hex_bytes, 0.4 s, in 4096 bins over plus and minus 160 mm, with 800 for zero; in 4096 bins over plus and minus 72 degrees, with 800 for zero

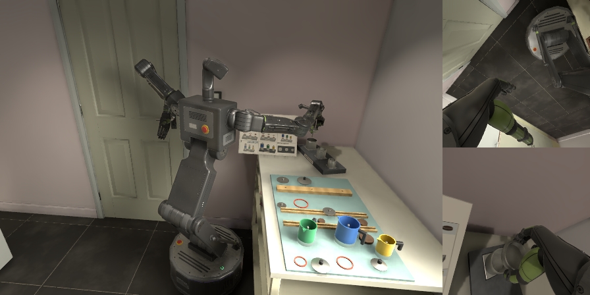R 641 619 1647, 0 100 0, 57 0 82, 59, tips 15 9 124, 24 84 125, 6 82 125, -10 41 64, -21 39 58. L -373 624 1580, -20 30 -93, 9 -94 -32, 96, tips 15 12 123, 21 -106 124, 4 -106 125, -13 -107 122, -28 -104 102. Base. Camera 785, 1 42 91, 100 -2 0

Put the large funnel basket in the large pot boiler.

7ED80580E80080080069480080080080080080080080080080080080080080080081380A7FF8008008000008008008008008008008008008008008008008008008007F97F97FD
